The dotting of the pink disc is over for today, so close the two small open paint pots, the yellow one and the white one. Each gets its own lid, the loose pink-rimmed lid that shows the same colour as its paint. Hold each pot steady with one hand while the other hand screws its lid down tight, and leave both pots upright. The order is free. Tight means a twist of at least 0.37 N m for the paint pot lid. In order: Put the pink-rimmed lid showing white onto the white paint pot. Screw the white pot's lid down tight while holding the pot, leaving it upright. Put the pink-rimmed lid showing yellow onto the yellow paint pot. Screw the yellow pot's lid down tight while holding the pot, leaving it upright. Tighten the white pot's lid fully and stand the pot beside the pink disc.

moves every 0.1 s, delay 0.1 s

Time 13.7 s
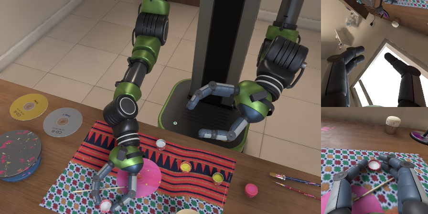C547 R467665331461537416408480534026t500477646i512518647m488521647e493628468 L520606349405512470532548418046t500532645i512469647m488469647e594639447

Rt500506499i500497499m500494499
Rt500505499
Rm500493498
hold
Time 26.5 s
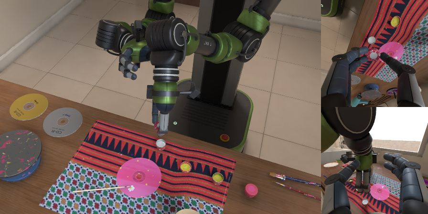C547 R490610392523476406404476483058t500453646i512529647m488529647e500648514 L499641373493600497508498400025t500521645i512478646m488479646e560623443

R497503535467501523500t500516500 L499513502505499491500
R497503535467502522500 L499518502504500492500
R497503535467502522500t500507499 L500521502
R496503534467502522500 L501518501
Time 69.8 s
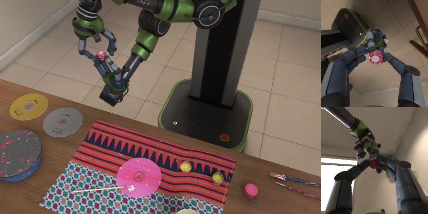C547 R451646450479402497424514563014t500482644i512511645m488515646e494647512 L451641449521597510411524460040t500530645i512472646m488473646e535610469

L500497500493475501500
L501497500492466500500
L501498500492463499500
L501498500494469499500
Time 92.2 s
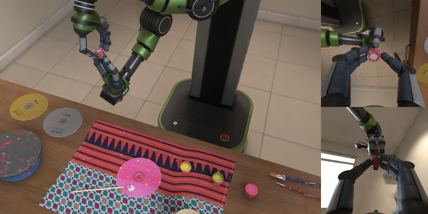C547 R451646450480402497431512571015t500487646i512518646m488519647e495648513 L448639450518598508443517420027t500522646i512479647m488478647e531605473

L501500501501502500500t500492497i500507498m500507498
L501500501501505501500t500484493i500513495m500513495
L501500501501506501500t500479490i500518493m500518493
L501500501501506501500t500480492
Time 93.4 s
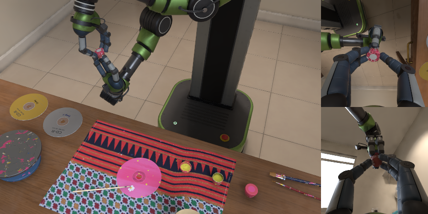C547 R451646450480402497431512571014t500487646i512518646m488519647e495648513 L448639450518598509437518424023t500519644i512480646m488479646e531606473

hold
Rt500525487i500480492m500479491 L501500501500504500500t500478490i500520492m500521492
Rt500526486m500478490 L501500501501509501500t500477490i500521492
Ri500479491m500477490 L501501501502514501500m500522492
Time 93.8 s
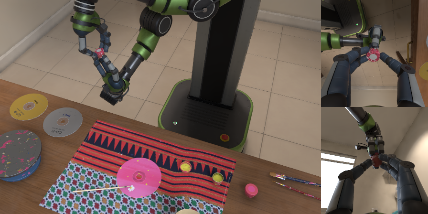C547 R451646450480402497431512571014t500487645i512518646m488519647e495648513 L448639450518598508436518425023t500519644i512480646m488479646e531606473

L501501501502517501500
L501501501502514501500
Rt500526485i500480492m500478491 Lm500521492
hold
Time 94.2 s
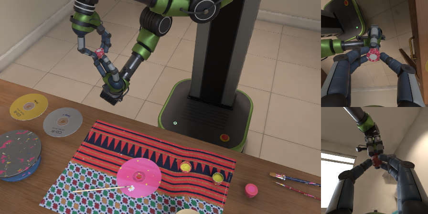C547 R451646450480402497431512572013t500488645i512517646m488520647e495648513 L448639450518598508426519436022t500519644i512481646m488479646e532607472

hold
hold
hold
R501498500
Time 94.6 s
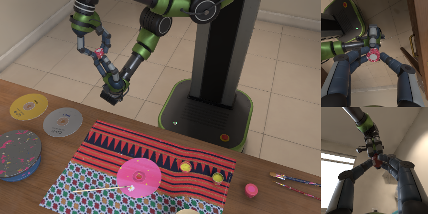C547 R451646450480402498431512571013t500489644i512517646m488522647e495648513 L448639450518598508424519438022t500519644i512481646m488479646e532607472

hold
hold
L502501502500503500500
L502501502501507500500
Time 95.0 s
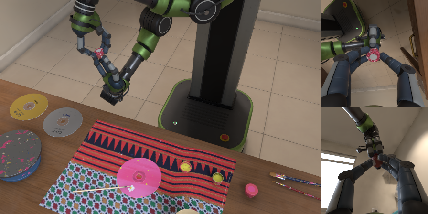C547 R451646450480402498431512571013t500490644i512517646m488522647e495648513 L448639450518598508424519438022t500519644i512481646m488479646e532607472

L502501503502512501500
L502500503503516501500
L502500503502515501500
L502500502502511501500
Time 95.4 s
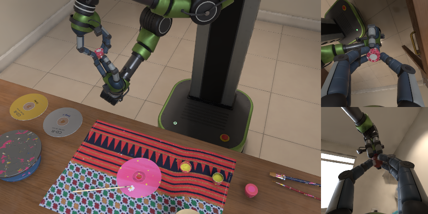C547 R451646450480402498431512571012t500490643i512517646m488523647e495648513 L448639451518598508417519447022t500520644i512481646m488480646e533608471

hold
hold
hold
hold
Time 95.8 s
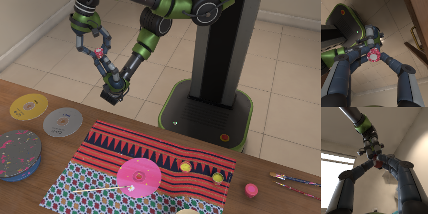C547 R451646451480402498431512571011t500491643i512515646m488524648e496648513 L448639451518598507414519453022t500520644i512481646m488480646e534609471

hold
hold
hold
hold
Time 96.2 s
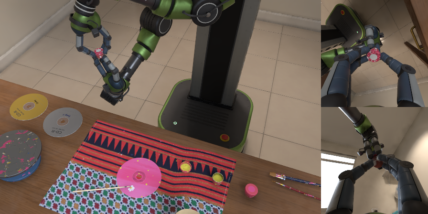C547 R451646451480402498431512571011t500492643i512515646m488524648e496648513 L448639450518598507413519454022t500520644i512481646m488480646e534609471

hold
hold
hold
hold
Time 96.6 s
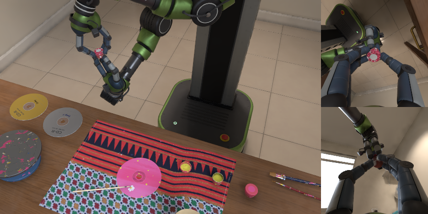C547 R451646451480402498431512571011t500492643i512515646m488524648e496648513 L448639450518598507413519454022t500520644i512481646m488480646e534609471

hold
hold
hold
hold
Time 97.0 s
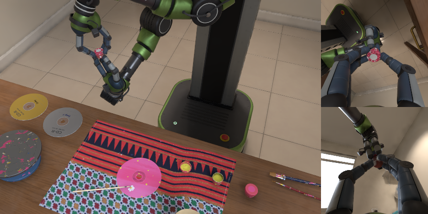C547 R451646451480402498431512571011t500492643i512515646m488524648e496648513 L448639450518598507413519454022t500520644i512481646m488480646e534609471

hold
hold
hold
hold
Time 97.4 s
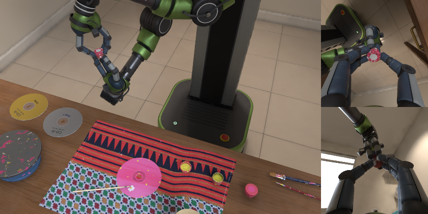C547 R451646451480402498431512571011t500492643i512515646m488524648e496648513 L448639450518598507413519454022t500520644i512481646m488480646e534609471

hold
hold
hold
hold
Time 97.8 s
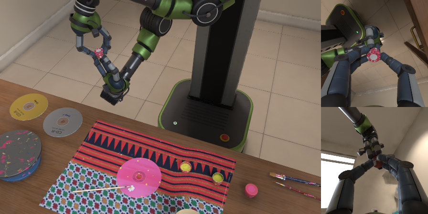C547 R451646451480402498431512571011t500492643i512515646m488524648e496648513 L448639450518598507413519454022t500520644i512481646m488480646e534609471

Rt500522489
Rt500516492i500487494m500478492 Lt500481493i500515494m500516494
Rt500498499i500500498m500491496 Lt500485495i500512495m500513495
Rt500481503i500512501m500504499 Lt500487496i500510496m500511496
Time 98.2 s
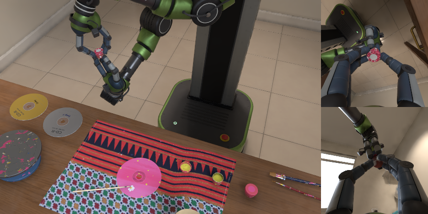C547 R451646451480402498431512571011t500491643i512516646m488524648e495648513 L448639451518598507413519454023t500520645i512481646m488480646e534609471

Rt500477503i500516501m500507499 Lt500489497i500509497m500510497
Rt500477502i500517502m500509500 Li500508498m500508498
Rt500489501i500511501 Lt500491497i500506498m500506498
Rt500497500i500503500m500502500
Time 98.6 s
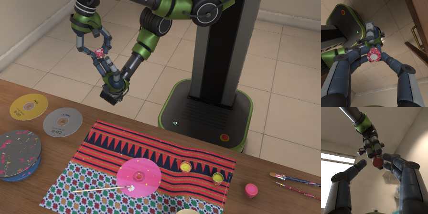C547 R451646450480402497431512571046t500468646i512531647m488530647e495648513 L448640451518598508413520454024t500521645i512481646m488479646e534609471

Ri500499500 Lt500492497i500506498m500506498
Rt500502500 Lt500493498i500505499
hold
hold
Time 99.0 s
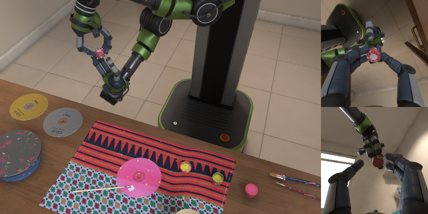C547 R451646450480402497431512571047t500467646i512532647m488531647e495648513 L448640451518598508414520454025t500521645i512480646m488479646e534609471

L501498501i500506498
L502493499
L503487497499499500500
L508479489499495501500
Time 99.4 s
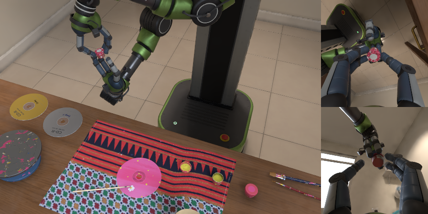C547 R451646450480402497431512571046t500468646i512531647m488531647e495648513 L448639451518598508414520454025t500521645i512480646m488479646e533609471

L515473479499491501500
L525473465498485502500
L535478452497479502500
L543486441497474503500
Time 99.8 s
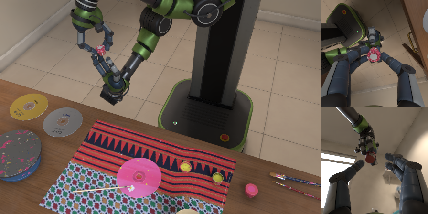C547 R451646450480402497431512571046t500468646i512531647m488531647e495648513 L452632444516598508418518445025t500521645i512480646m488479646e535610467

L549492434496471503500t500492498i500507498
L552496430496469503500m500507498
L554498428496468503500
L554499428496468504500
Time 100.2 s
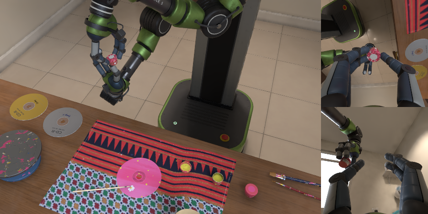C547 R451646450480402497431512571046t500468646i512531647m488531647e495648513 L466629424510599508438513423024t500521645i512480646m488479646e542615458

L554499428496468504500
L553501429496469503500
L551505431496470503500
L545515439496473503500
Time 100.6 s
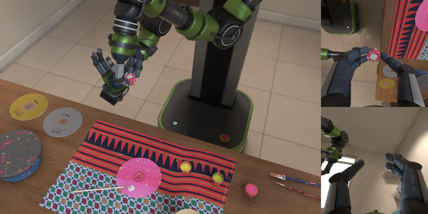C547 R451646450480402497431512571046t500468646i512531647m488531647e495648513 L482629401503600507467508406024t500521645i512480646m488479646e550619450

L539528448496477502500
L533541457497480502500
L528549463497483502500
L525552468498486502500
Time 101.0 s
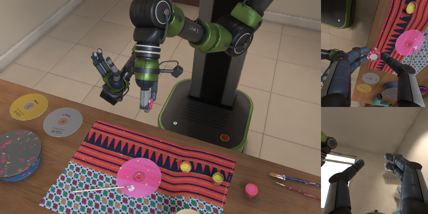C547 R451646450480402497431512571046t500468646i512531647m488531647e495648513 L493638385499600504492504400024t500521645i512480646m488479646e557623446

L522549472498488501500
L517539478498490501500
L512526486
L507514492
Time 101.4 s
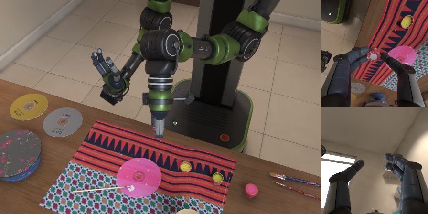C547 R451646450480402497431512571046t500468646i512531647m488531647e495648513 L499652376497600502505502400024t500521645i512480646m488479646e562626445

L504506497
hold
hold
hold
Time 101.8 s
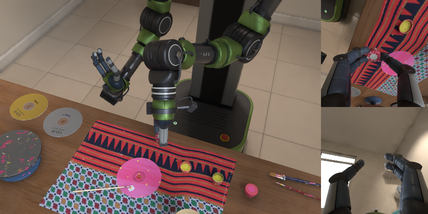C547 R451646450480402497431512571046t500468646i512531647m488531647e495648513 L500655374497600501506502400024t500521645i512480646m488479646e563626445

hold
hold
hold
hold
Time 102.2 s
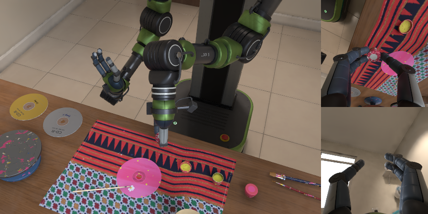C547 R451646450480402497431512571046t500468646i512531647m488531647e495648513 L500655374497600501506501400024t500521645i512480646m488479646e563626445

hold
hold
hold
hold
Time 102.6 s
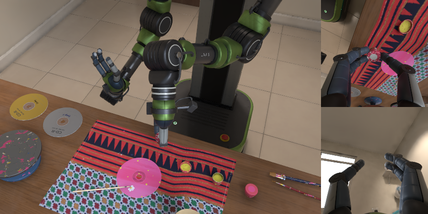C547 R451646450480402497431512571046t500468646i512531647m488531647e495648513 L500655374497600501506501400024t500521645i512480646m488479646e563626445

hold
L501504501500499502500
L502510501499499504500
L502516501499500506500
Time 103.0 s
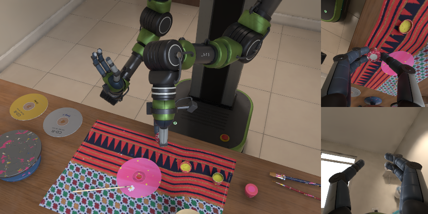C547 R451646450480402497431512571046t500468646i512531647m488531647e495648513 L500656374496600501507501400024t500521645i512480646m488479646e564627446

L503519501499500506500
L502516501499500505500
L502512500
hold
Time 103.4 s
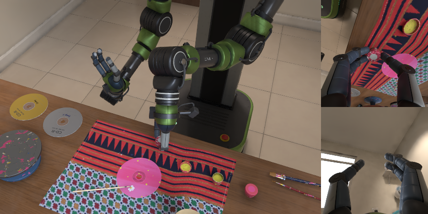C547 R451646450480402497431512571046t500468646i512531647m488531647e495648513 L501661375491600500507501400024t500521645i512480646m488479646e567630447

L501503500500500501500
hold
hold
hold
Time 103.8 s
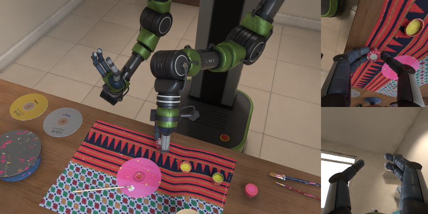C547 R451646450480402497431512571046t500468646i512531647m488531647e495648513 L501662374490599500507501400024t500521645i512480646m488479646e567630448

hold
hold
hold
Lt500493498m500506499
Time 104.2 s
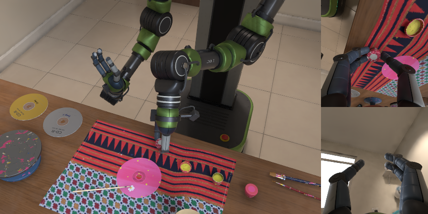C547 R451646450480402497431512571046t500468646i512531647m488531647e495648513 L501662374490599500507501400024t500521645i512480646m488479646e567630448

Lt500497499i500503499m500503499
Lt500501500i500499500m500499500
Lt500502500i500498500m500498500
Lt500503500i500497500m500497500
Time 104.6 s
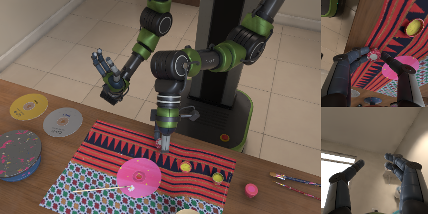C547 R451646450480402497431512571046t500468646i512531647m488531647e495648513 L501662374490599500507501400027t500522645i512479646m488478647e567630448

Lt500504500i500496500m500496500
Lt500508500i500491500m500492500
Lt500507500
hold
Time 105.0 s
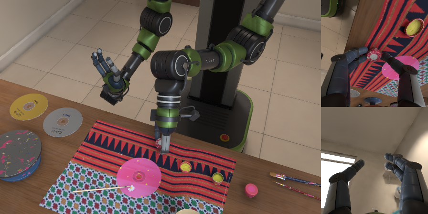C547 R451646450480402497431512571046t500468646i512531647m488531647e495648513 L501662374490599500507501400039t500528645i512473647m488472647e567630448

hold
Lt500501500
hold
hold
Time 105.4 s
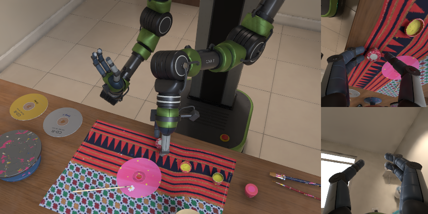C547 R451646450480402497431512571046t500468646i512531647m488531647e495648513 L501662374490599500507501400045t500531645i512469647m488469647e567630448

L501497501
L501493501
L501483501
L501471501
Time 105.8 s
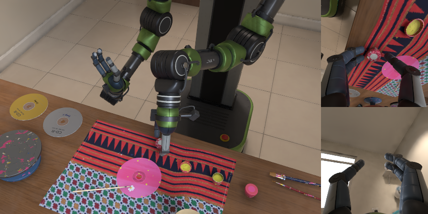C547 R451646450480402497431512571046t500468646i512531647m488531647e495648513 L501662375490599500507501400046t500532645i512469647m488469647e567630447

L501459500
L501451500
L501454501
L501464501
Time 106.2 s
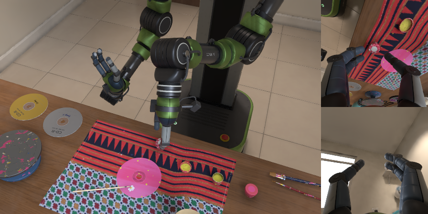C547 R451646450480402497431512571046t500468646i512531647m488531647e495648513 L501650375489599500507501400046t500532645i512469647m488469647e564627445

L501477501
hold
hold
hold
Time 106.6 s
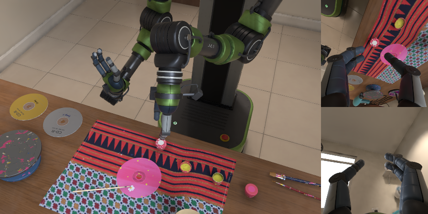C547 R451646450480402497431512571046t500468646i512531647m488531647e495648513 L500643375489599500507501400046t500532645i512469647m488469647e563625444

hold
hold
Lt500504501i500496501m500497501
Lt500516503i500484503m500485503
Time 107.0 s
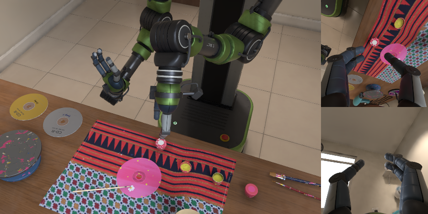C547 R451646450480402497431512571046t500468646i512531647m488531647e495648513 L500642375490599500507501400046t500532645i512469647m488469647e563625444

Lt500529503i500469502m500470502
Lt500536500i500467500m500467500
Li500471497m500471497
Lt500517497
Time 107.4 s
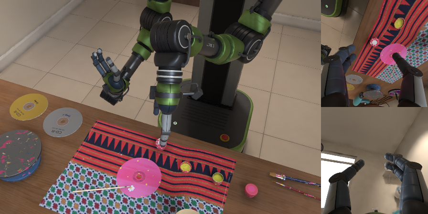C547 R451646450480402497431512571046t500468646i512531647m488531647e495648513 L500642375490599500507501400109t500564648i512438649m488439649e563625444

Li500492498
hold
L502499501t500499500i500501500m500501500
L506499496500500499500t500490500i500510500m500510500
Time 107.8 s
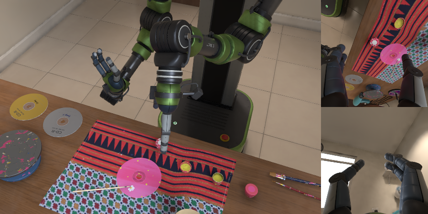C547 R451646450480402497431512571046t500468646i512531647m488531647e495648513 L500642375490599500507501400126t500575646i512426647m488427647e563625444

L512499490500500498500t500488500i500512500m500511500
L522500478500500495500t500490499i500510499m500510499
L532502466500500493500t500491499i500510499m500510499
L536511462499500492500t500490499i500511499m500511499
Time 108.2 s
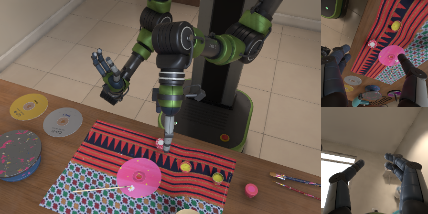C547 R451646450480402497431512571046t500468646i512531647m488531647e495648513 L504643371492600500507501400107t500563646i512439647m488439647e564624441

L535523463499500493500t500489500i500512500m500512500
L529535471t500489500i500513499m500512499
L522542478t500488497i500513494m500513494
L515538486t500489493i500513490m500513490
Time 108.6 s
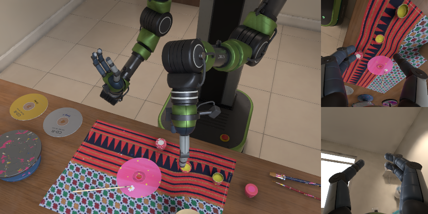C547 R451646450480402497431512571046t500468646i512531647m488531647e495648513 L514650360500600500507500400079t500550646i512454646m488453646e568625438

L510528492t500487487i500513486m500513486
L506517496t500488486i500511489m500511489
Lt500489491i500503494m500503494
Lt500496495i500502498m500503498
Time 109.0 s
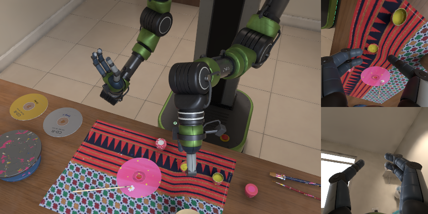C547 R451646450480402497431512571046t500468646i512531647m488531647e495648513 L517659357500600500507500400047t500534632i512470632m488470632e570626438

Lt500497499i500502500
Lt500499498i500504499m500504499
Lt500499500i500501500m500501500
hold
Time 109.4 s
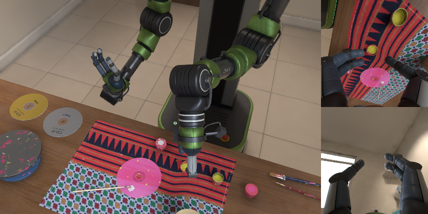C547 R451646450480402497431512571046t500468646i512531647m488531647e495648513 L517659357500600500507500400040t500530629i512472630m488472630e570626438

L501503501
L500509502
L500517503
L500523504501499500500
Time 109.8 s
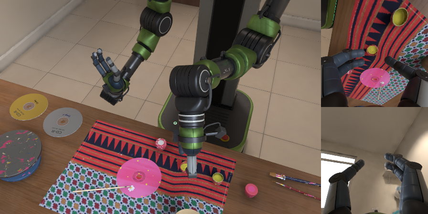C547 R451646450480402497431512571046t500468646i512531647m488531647e495648513 L517661357500600500507500400041t500530630i512472631m488472631e570627439

L500524503
L500521502
L500515501500500500500
L501509501
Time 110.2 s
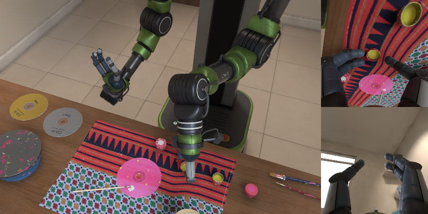C547 R451646450480402497431512571046t500468646i512531647m488531647e495648513 L517668357500600501507501400041t500530630i512472631m488472631e571628440

L501505501
hold
hold
L501500501
